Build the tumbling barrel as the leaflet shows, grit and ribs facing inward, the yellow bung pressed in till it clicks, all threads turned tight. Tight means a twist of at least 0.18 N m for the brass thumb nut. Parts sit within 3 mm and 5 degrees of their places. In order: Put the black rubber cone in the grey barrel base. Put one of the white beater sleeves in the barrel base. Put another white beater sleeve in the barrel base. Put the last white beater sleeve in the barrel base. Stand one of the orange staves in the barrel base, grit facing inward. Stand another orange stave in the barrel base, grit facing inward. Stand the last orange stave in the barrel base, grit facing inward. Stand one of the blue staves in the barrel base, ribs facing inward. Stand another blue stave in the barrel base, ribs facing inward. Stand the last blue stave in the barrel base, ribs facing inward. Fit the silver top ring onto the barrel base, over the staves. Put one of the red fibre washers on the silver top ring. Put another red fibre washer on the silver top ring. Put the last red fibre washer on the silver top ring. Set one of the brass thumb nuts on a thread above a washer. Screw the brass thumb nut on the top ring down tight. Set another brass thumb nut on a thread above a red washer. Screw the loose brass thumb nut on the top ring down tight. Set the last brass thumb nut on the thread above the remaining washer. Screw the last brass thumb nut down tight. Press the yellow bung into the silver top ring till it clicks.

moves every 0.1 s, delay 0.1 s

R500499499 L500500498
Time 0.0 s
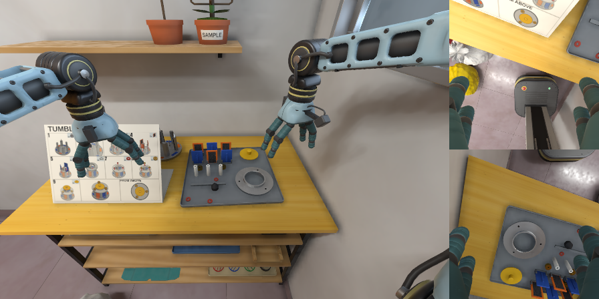C537 R544573351500600500406500466112t519434631i519566631m481566631r481434631e580505284 L426577337500600500594500534112t519566631i519434631m481434631r481566631e406534263 E480536

R491500500e497503507
R479500502e495507515
R461501502500499500500e491511523
R446502501500498500500e486515529 L499499499
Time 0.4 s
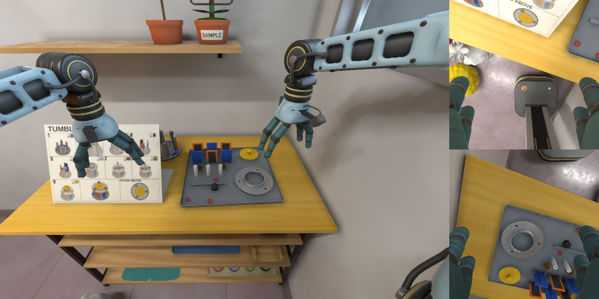C537 R539573352500600500406500465112t519434631i519566631m481566631r481434631e579507287 L426577337500600500594500534112t519566631i519434631m481434631r481566631e406534263 E480536

R436504494500496500500e483517531
R432506485500494501500e483518530
R434509473500492501500e486518526
R438511463501490501500e489518524
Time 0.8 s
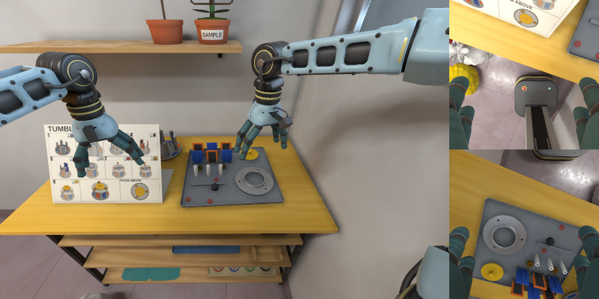C537 R520575349501600499408501461112t519434631i519566631m481566631r481434631e574511296 L426577336500600500594500534112t519566631i519434631m481434631r481566631e407534263 E480536

R443513455501489501500e491519522
R449514448500488501500e493521521
R455515444500488501500e493520519
R460515440500487501500e490513514
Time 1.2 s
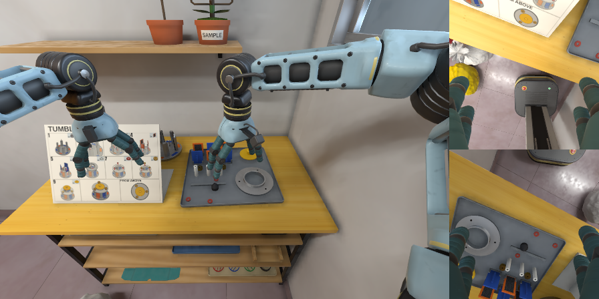C537 R503580335501600500413501450112t519434631i519566631m481566631r481434631e572517302 L426577337500600500594500534112t519566631i519434631m481434631r481566631e407534263 E480536

R467513444500488501500e489507509
R474511451499490501500e489506508
R483508464499493501500e493506507
hold
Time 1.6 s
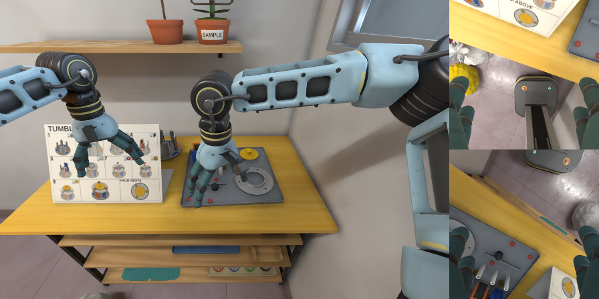C537 R494583320501600501419501441112t519434631i519566631m481566631r481434631e569518304 L426577337500600500594500534112t519566631i519434631m481434631r481566631e407534263 E480536

hold
hold
hold
hold
hold
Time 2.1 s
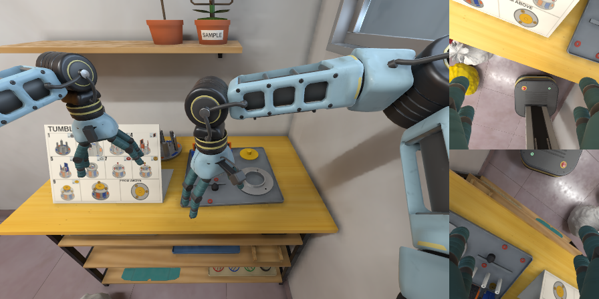C537 R493584317500600500420500440112t519434631i519566631m481566631r481434631e568519305 L426577337500600500594500534112t519566631i519434631m481434631r481566631e407534263 E480536

hold
R500500498
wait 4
R501497498 L500497499
R501491498e500493501 L500491499e501493501
R500482498e499484501 L500482498e501483501
R500472499e499475501 L501472498e502475501
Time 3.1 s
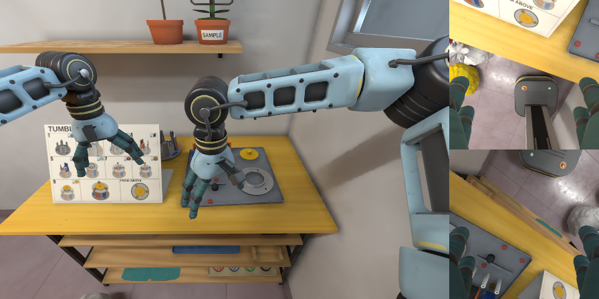C537 R493584317500600500420500440112t519434631i519566631m481566631r481434631e569518305 L426577337500600500594500534112t519566631i519434631m481434631r481566631e407533263 E480536

R500465499e499470499 L501465498e503470501
R500465499e499470500 L501465498e503470502
R501467499e499470500 L500467499e502470502
R501469499e499470501 L500469499e502471502
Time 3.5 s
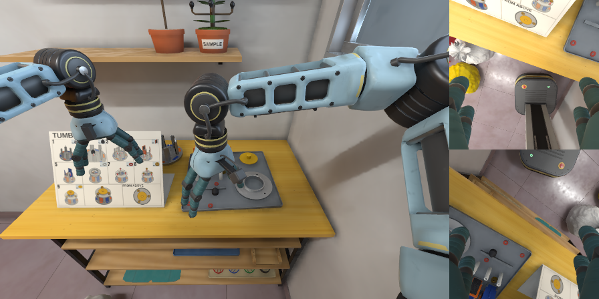C537 R493582317500600500420500440112t519434631i519566631m481566631r481434631e568518305 L426575337500600500594500534112t519566631i519434631m481434631r481566631e407533263 E480536

R500469499e499470501 L500470499e502470502
R500471499e499471501 L500471499e501471501
R500476498e499473502 L500476498e499473501
hold
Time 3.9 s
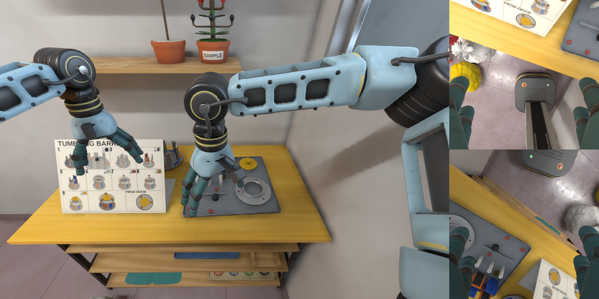C537 R493582317500600500420500440112t519434631i519566631m481566631r481434631e568518305 L426576337500600500594500534112t519566631i519434631m481434631r481566631e407533263 E480536

hold
hold
hold
hold
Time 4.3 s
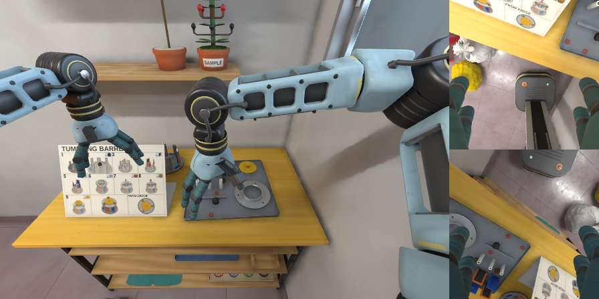C537 R493584317500600500420500440112t519434631i519566631m481566631r481434631e568519305 L426577337500600500594500534112t519566631i519434631m481434631r481566631e407534263 E480536

hold
hold
B500501498
B502503493
B504506485
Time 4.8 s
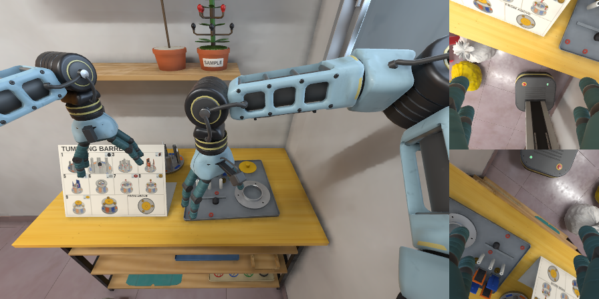C537 R493584317500600500420500440112t519434631i519566631m481566631r481434631e568519305 L426577336500600500594500534112t519566631i519434631m481434631r481566631e406534264 E480536

B506509476
B507512468
B509515461
B511518453
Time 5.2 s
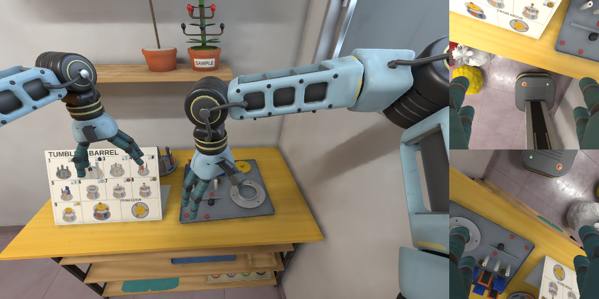C537 R493584317500600500420500440112t519434631i519566631m481566631r481434631e569519304 L426577337500600500594500534112t519566631i519434631m481434631r481566631e406534265 E480536

B513520446
B515522439
B516524434
B518527429
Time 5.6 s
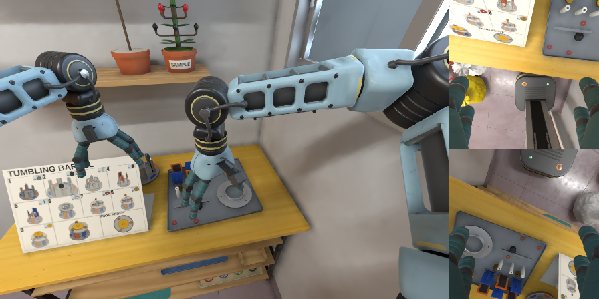C537 R493584317500600500420500440112t519434631i519566631m481566631r481434631e569519304 L426577337500600500594500534112t519566631i519434631m481434631r481566631e406534266 E480536

B519528424
B520530420
B520530417
L501499499 B521531415
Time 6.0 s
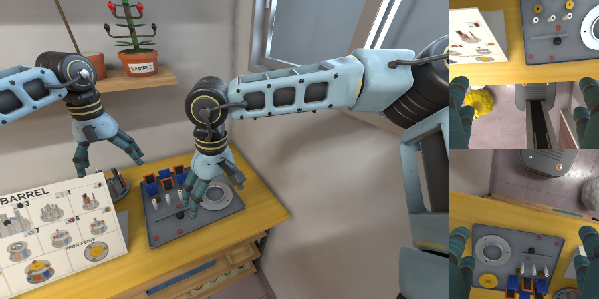C537 R493584317500600500420500440112t519434631i519566631m481566631r481434631e569519303 L426577337500600500594500534112t519566631i519434631m481434631r481566631e406534267 E480536

B522532413
B522532413
B522532413
B522532414
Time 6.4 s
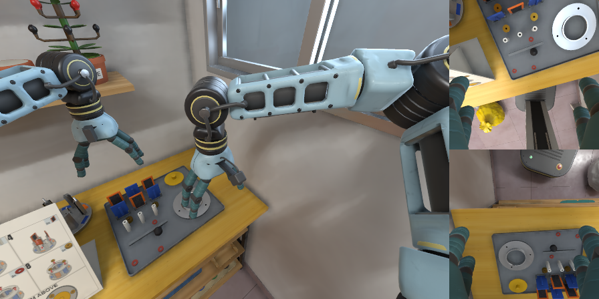C537 R493584317500600500420500440112t519434631i519566631m481566631r481434631e569519303 L426577337500600500594500534112t519566631i519434631m481434631r481566631e407534267 E480536

B522531415
B521530418
B519529421
B518528425
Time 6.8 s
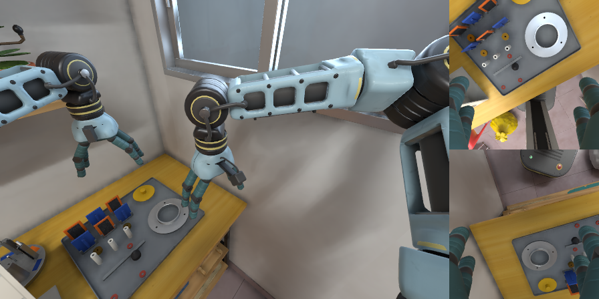C537 R493584317500600500420500440112t519434631i519566631m481566631r481434631e569519303 L426577337500600500594500534112t519566631i519434631m481434631r481566631e407534266 E480536

B517526430
B516524435
B514522441
B513519448
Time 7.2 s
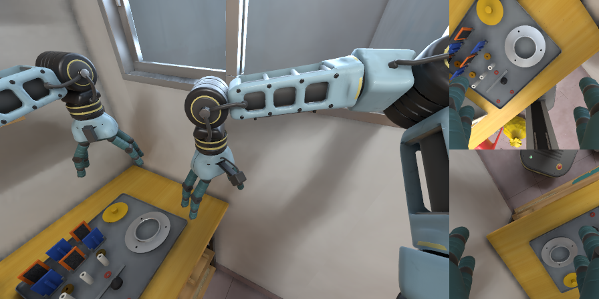C537 R493584317500600500420500440112t519434631i519566631m481566631r481434631e569519304 L426577337500600500594500534112t519566631i519434631m481434631r481566631e407534265 E480536

B511517455
B509514463
B507511471
B505508479
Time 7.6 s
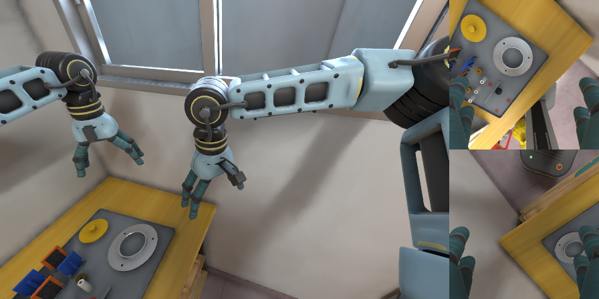C537 R493584317500600500420500440112t519434631i519566631m481566631r481434631e569519304 L426577336500600500594500534112t519566631i519434631m481434631r481566631e407534264 E480536

B503505486
hold
R501499499
hold
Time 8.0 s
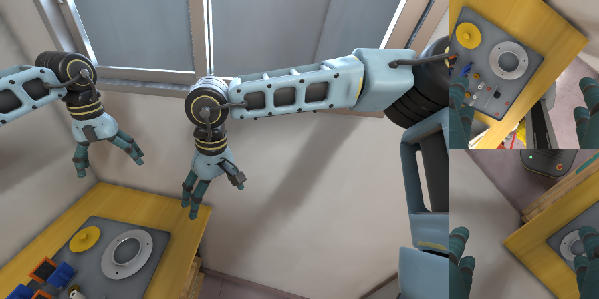C537 R493584317500600500420500440112t519434631i519566631m481566631r481434631e569519305 L426577336500600500594500534112t519566631i519434631m481434631r481566631e407534263 E480536

hold
hold
hold
E508502
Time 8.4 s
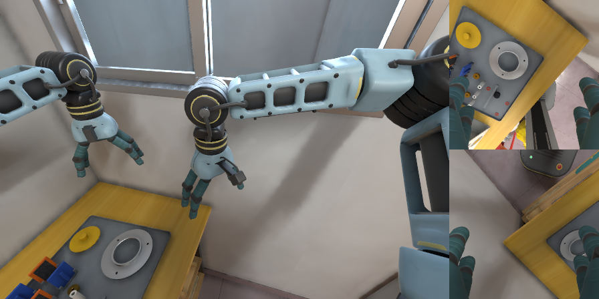C537 R493584317500600500420500440112t519434631i519566631m481566631r481434631e568519305 L426577337500600500594500534112t519566631i519434631m481434631r481566631e407534263 E480536

E530506
E561512
E595518
E624524
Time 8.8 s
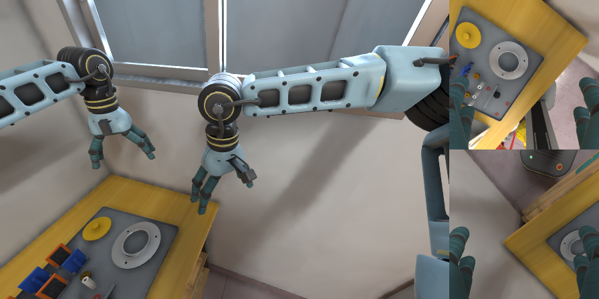C538 R506583317500600500413500451112t519434631i519566631m481566631r481434631e579519295 L442576346500600500598500521112t519566631i519434631m481434631r481566631e413534276 E488538

E644528
E653530
E650530
E635527
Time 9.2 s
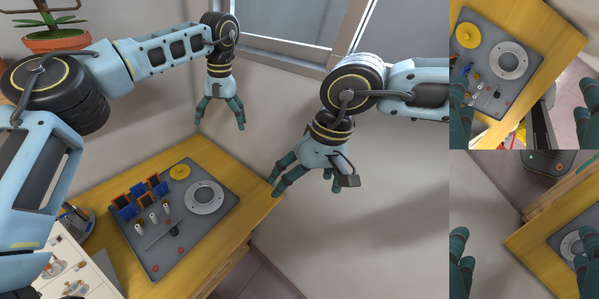C545 R555581300500600500400500508112t519434631i519566631m481566631r481434631e603516241 L518574359500600500593500463112t519566631i519434631m481434631r481566631e454531317 E522544

E609522
E574515
hold
hold
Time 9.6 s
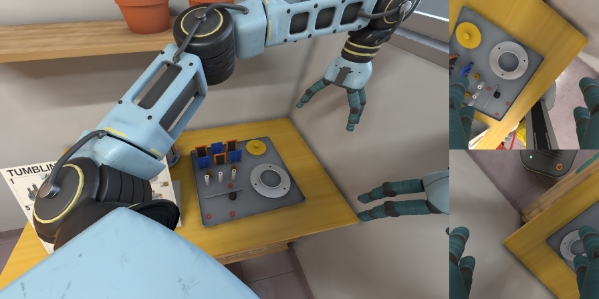C550 R580579270500600500413500550112t519434631i519566631m481566631r481434631e598514196 L572572339500600500568500427112t519566631i519434631m481434631r481566631e497529329 E547549

hold
hold
hold
hold
hold
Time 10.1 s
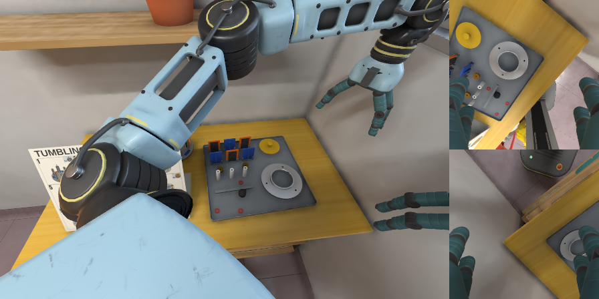C550 R582579267500600500415500553112t519434631i519566631m481566631r481434631e597514192 L576572337500600500565500424112t519566631i519434631m481434631r481566631e501529329 E549550

L491509498t500488500i500512500m500512500r500488500
L482521496499500501500
L469536495t500489500i500511500m500511500r500489500
L460547494498501502500t500489499i500510499m500510499r500489499
L453556493498501502500t500489500i500511500m500511500r500489500
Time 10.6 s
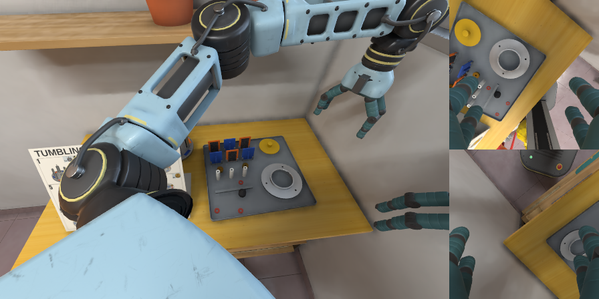C550 R582579267500600500415500553112t519434631i519566631m481566631r481434631e597514193 L571578336499600500565500424091t519553631i519446631m481446631r481554631e493532335 E549550

L450560491497501503500t500489500i500511500m500511500r500489500
L449562490497501503500t500488500i500512500m500512500r500488500
L449562490497501503500t500488500i500511500m500511500r500489500
L449562490497502503500t500488500i500511500m500511500r500489500e463521513
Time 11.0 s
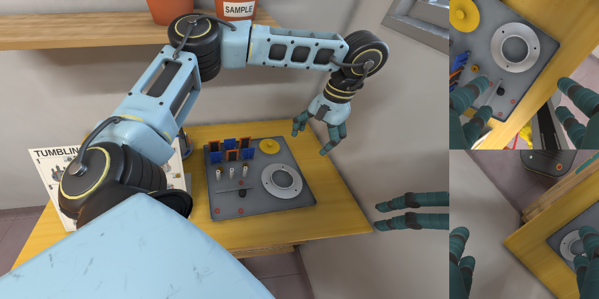C550 R582578267500600500415500553112t519434631i519566631m481566631r481434631e597514192 L557597333497600498564500424064t519539631i519459631m481459631r481541631e480539341 E549550

L449562490497501503500t500488500i500512500m500512500r500488500
L449562490497501503500t500488500i500512500m500512500r500488500
L449562491498501503500t500489500i500512500m500512500r500488500
L449562491498501503500t500495500i500512500m500512500r500489500
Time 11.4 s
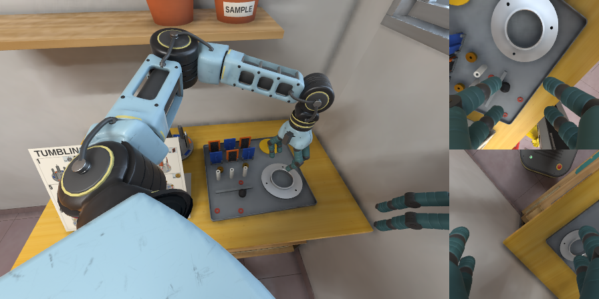C550 R582578267500600500415500553112t519434631i519566631m481566631r481434631e597514192 L541616331494600495564500423035t519524631i519472631m481472631r481528631e469546344 E549550

L449562491498501503500t500496500i500506500m500506500r500494500
L450560491498501503500i500502499m500502499r500498499
L453557491498501503500t500493498i500507497m500507497r500493497
L460548492498501502500t500499500i500502500m500502500r500498500
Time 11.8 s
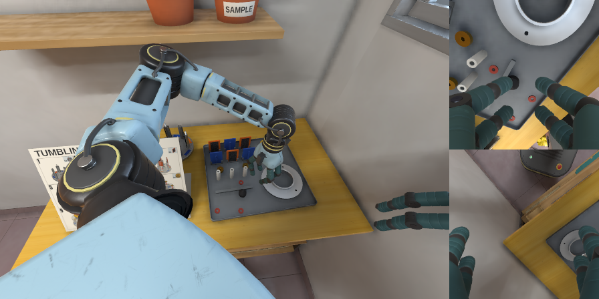C550 R582578267500600500415500553112t519434631i519566631m481566631r481434631e597514192 L526635328491599493563500422022t519518631i519480631m481480631r481520631e460553345 E549550

L469537493t500501500e488510499
L480523495499501501500e494506499
hold
hold
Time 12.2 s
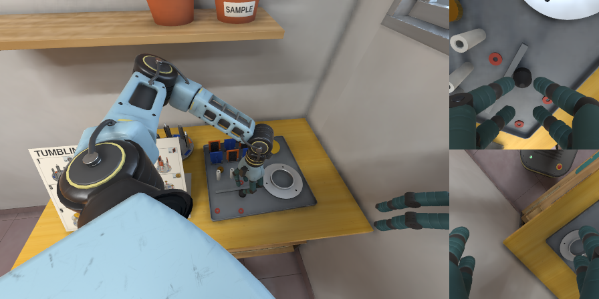C550 R582579267500600500415500553112t519434631i519566631m481566631r481434631e598514192 L517646327489599491562500421020t519518631i519482631m481482631r481518631e457556344 E549550

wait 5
L499499498
hold
hold
hold
L496503496i500502500m500502500r500499500
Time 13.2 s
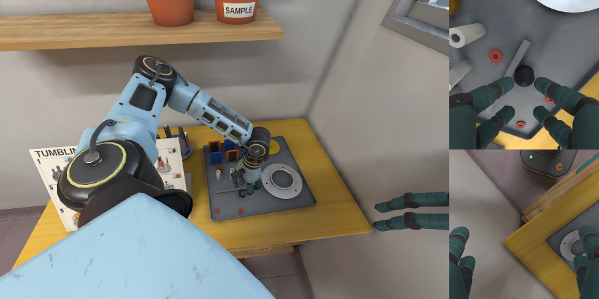C550 R582579267500600500415500553112t519434631i519566631m481566631r481434631e598514193 L516647326489599491562500421020t519518631i519482631m481482631r481518631e457556344 E549550

L493507493t500496499i500507498m500507498r500493498
L490510491t500499500i500501500m500501500r500499500
L490510491t500495498i500508497m500508497r500492497
L492507493t500500501i500499501m500499501r500501501
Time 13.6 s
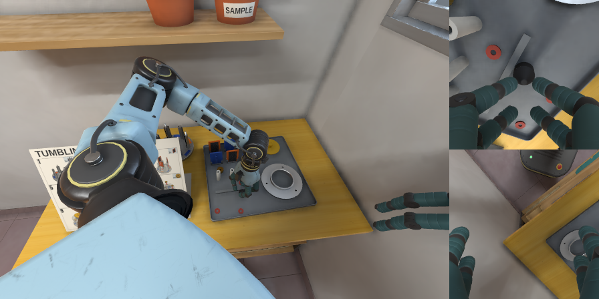C550 R582579267500600500415500553112t519434631i519566631m481566631r481434631e598514193 L514650325489599491562500421014t519516630i519486630m481486630r481515630e456557344 E549550

Li500498501m500498501
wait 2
Lr500501500
hold
L500500499
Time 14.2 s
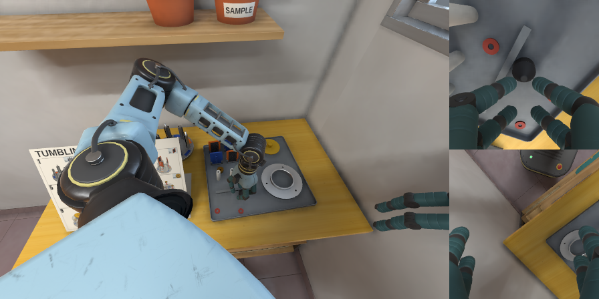C550 R582579267500600500415500553112t519434631i519566631m481566631r481434631e598514193 L513651324489599491562500421016t519516631i519484631m481484631r481516631e455558344 E549550

L500505499
L499510499
L499512499
L499511498
L500508494
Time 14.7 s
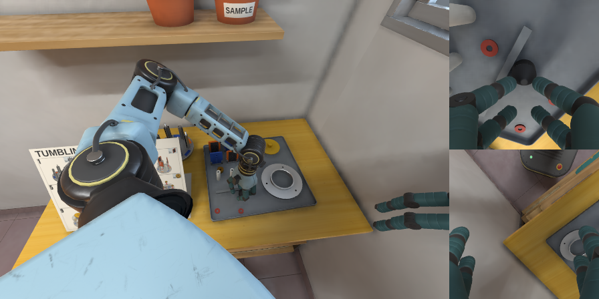C550 R582579267500600500415500553112t519434631i519566631m481566631r481434631e598514193 L513654324489599491562500421016t519516631i519484631m481484631r481516631e456559344 E549550

L502504489
L502501486
L503498484
L502492487
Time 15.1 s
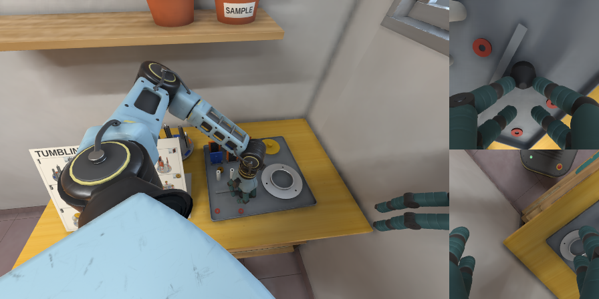C550 R582579267500600500415500553112t519434631i519566631m481566631r481434631e598514193 L514655321489599492562500421017t519516631i519483631m481484631r481516631e458560344 E549550

L501487492i500501500
L500487496
hold
hold
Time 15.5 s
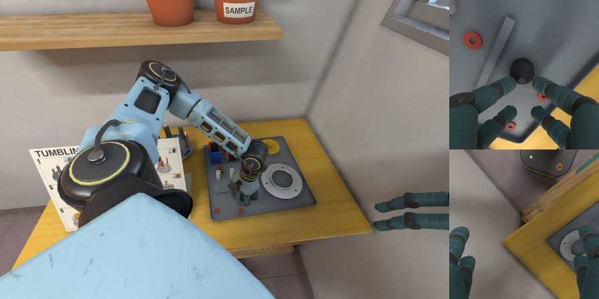C550 R582579267500600500415500553112t519434631i519566631m481566631r481434631e597514193 L514652319489599491562500421016t519516631i519484631m481484631r481516631e457559344 E549550

hold
hold
L500494500500506498500t500503500i500497500m500497500r500503500
L501490501501514496500
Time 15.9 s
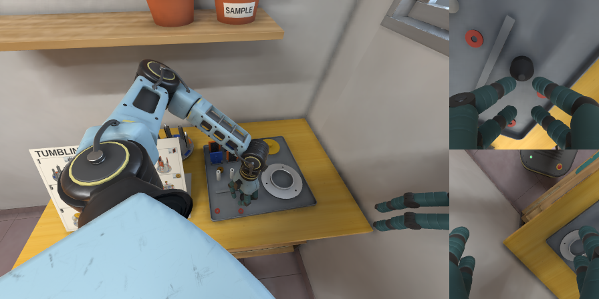C550 R582579267500600500415500553112t519434631i519566631m481566631r481434631e597514193 L514651319489599491561500421017t519517631i519484631m481484631r481516631e457558344 E549550

L504489504503525493500e494493500
L507493508504533490500e494492500
L509498509504533490500e497497499
L508500508504529492500e497501499
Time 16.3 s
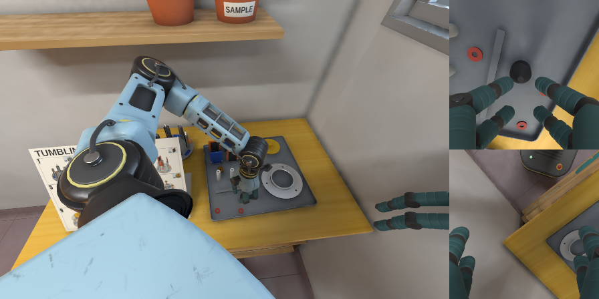C550 R582578267500600500415500553112t519434631i519566631m481566631r481434631e598514193 L516648321496600497536498407022t519519631i519481631m481481631r481519631e455556344 E549550

L505501505503519495500e498504499
hold
hold
hold
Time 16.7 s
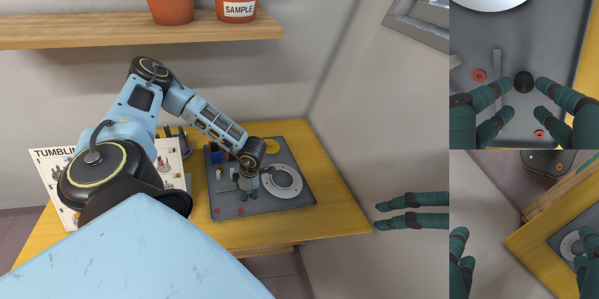C550 R582578267500600500415500553112t519434631i519566631m481566631r481434631e597514192 L517649322500600499520499402022t519519631i519481631m481481631r481519631e454557344 E549550

hold
hold
L500507499
L501515499
L501521499
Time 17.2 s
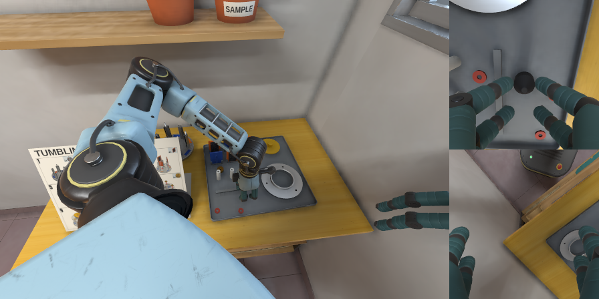C550 R582578267500600500415500553112t519434631i519566631m481566631r481434631e597514193 L518650323500600500520500402022t519519631i519481631m481481631r481519631e455557344 E549550

L501522499
L500520499501501499500
L500517499
L499511499
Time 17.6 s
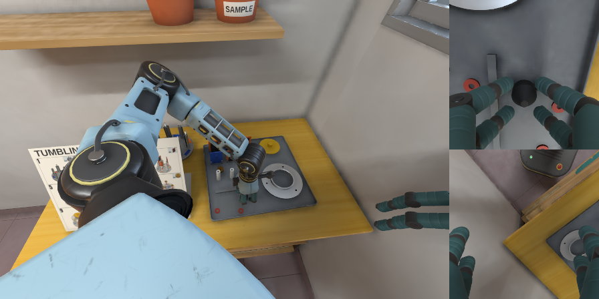C550 R582578267500600500415500553112t519434631i519566631m481566631r481434631e597514192 L518657322500600500519500402022t519519631i519481631m481481631r481519631e457560344 E549550

L499506499500500500500
hold
hold
hold
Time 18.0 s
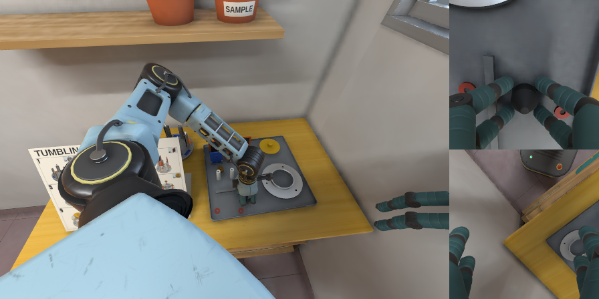C550 R582578267500600500415500553112t519434631i519566631m481566631r481434631e597514192 L518659323500600500519500402022t519519631i519481631m481481631r481519631e458561344 E549550

Lt500494500i500506500m500506500r500495500
hold
Lt500494500r500495500
L500499499t500494500i500506500m500506500r500495500
Lt500494500i500506500m500506500r500495500
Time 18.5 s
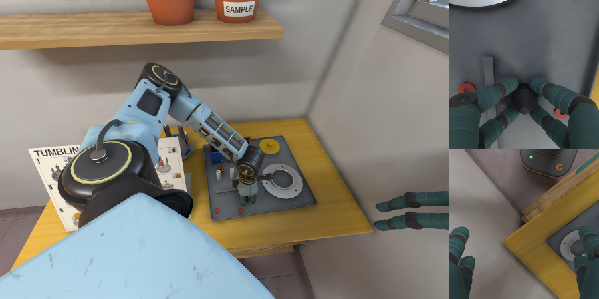C550 R582578267500600500415500553112t519434631i519566631m481566631r481434631e597514192 L518659323500600500519500402009t519512632i519487631m481487631r481514631e458561344 E549550

Lt500494500i500506500m500501500r500495500
Lt500494499i500506499r500494499
Li500506499r500494499
Lr500494500
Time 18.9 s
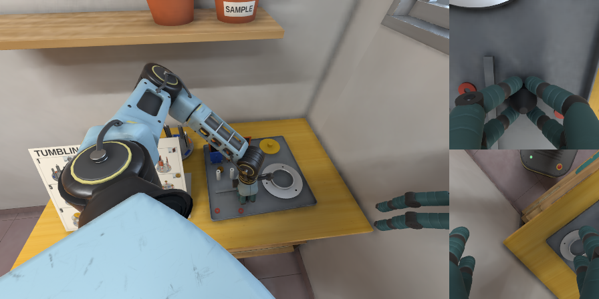C550 R582578267500600500415500553112t519434631i519566631m481566631r481434631e597514193 L518658323500600500519500402000t519507632i519491632m481487632r481510631e458561344 E549550

Lt500496498i500506497m500507497r500495498
Lt500492496i500511494m500513495r500490495
Lt500489495i500516492m500518493r500485492
L499498499i500516492m500517493
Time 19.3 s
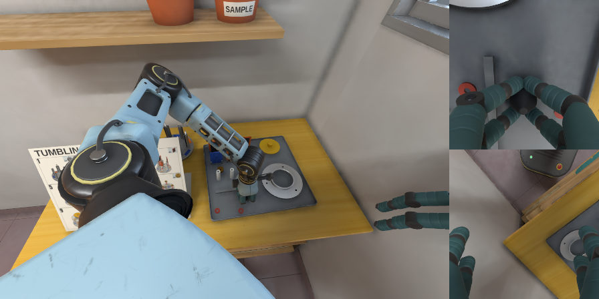C550 R582578267500600500415500553112t519434631i519566631m481566631r481434631e597514192 L518658323500600500519500402000t519504630i519493631m481491631r481507631e458561344 E549550

L499489499
L498478501m500513494
L487467509500498500500
L474461520500496500500
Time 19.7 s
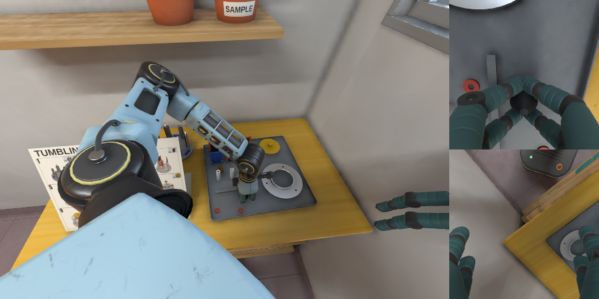C550 R582578267500600500415500553112t519434631i519566631m481566631r481434631e597514192 L517654323500600500520500402000t520503630i519494630m481492630r481507631e455559344 E549550

L459461532500494500500
L448464540500493500500
L441469546500492500500
L438472548500492501500
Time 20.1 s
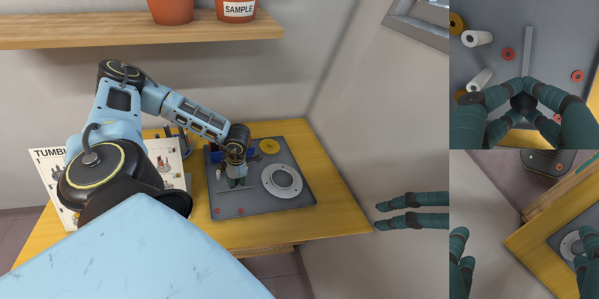C550 R582578267500600500415500553112t519434631i519566631m481566631r481434631e598514192 L504642334501600500526499403000t520503630i519494630m481492630r481507631e433556337 E549550

L437474550500492501500
L436476550500492501500
L435478551501491501500
L434479550501491501500
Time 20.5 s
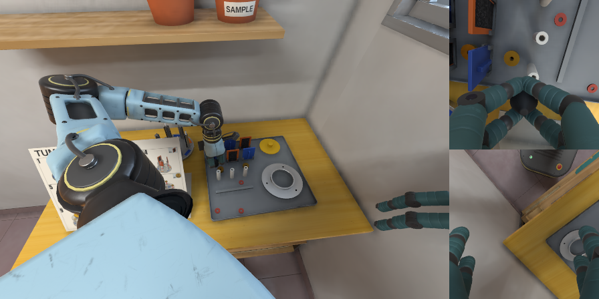C550 R582578267500600500415500553112t519434631i519566631m481566631r481434631e598514193 L485635350501600500534499406000t520503630i519494630m481492630r481507631e416558324 E549550

L434480551501491501500
L434481551500492501500e481503476
L433483552500492501500e488505483
L433485551500492501500
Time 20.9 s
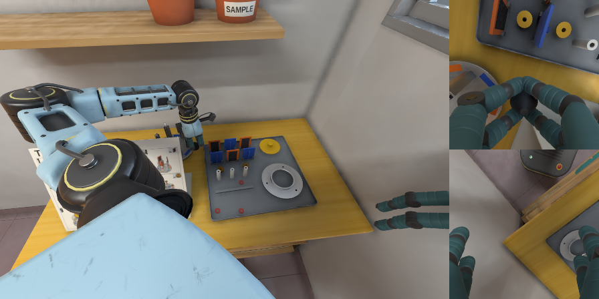C550 R582578267500600500415500553112t519434631i519566631m481566631r481434631e598514193 L466629365501600500542499409000t520503630i519494630m481492630r481507631e409559316 E549550

L434489551501492501500
L438494548501492501500
L448501540501493501500
L461506530501495501500
